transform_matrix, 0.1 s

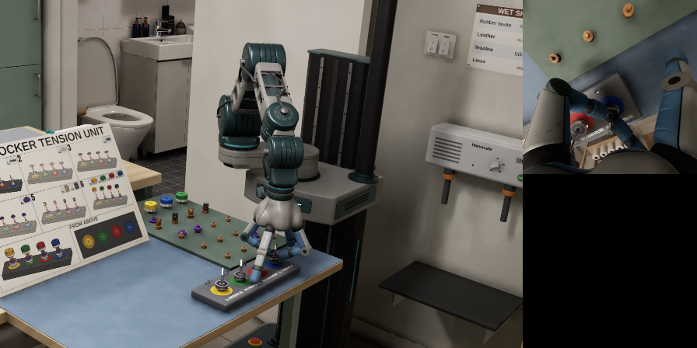R 477 234 26, 0 0 -100, -25 97 0, 17, tips 0 -17 128, 114 0 146, 0 19 127, -115 0 146. Base. Camera 1753 1059 722, -78 -54 -31, -59 80 9
matrix: -0.969 -0.247 -0.001 0.477 -0.247 0.969 0.001 0.234 0.001 0.001 -1.000 0.026; gripper: 0.017; thumb: 0.000 -0.017 0.128; index: 0.114 0.000 0.146; middle: 0.000 0.019 0.127; ring: -0.115 0.000 0.146
base: 0.000 0.000 0.000

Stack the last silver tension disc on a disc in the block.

matrix: -0.969 -0.247 -0.001 0.476 -0.247 0.969 0.001 0.233 0.000 0.001 -1.000 0.024; gripper: 0.014; thumb: 0.000 -0.016 0.127; index: 0.118 0.000 0.143; middle: 0.000 0.017 0.126; ring: -0.121 0.000 0.141
base: 0.000 0.000 -0.001
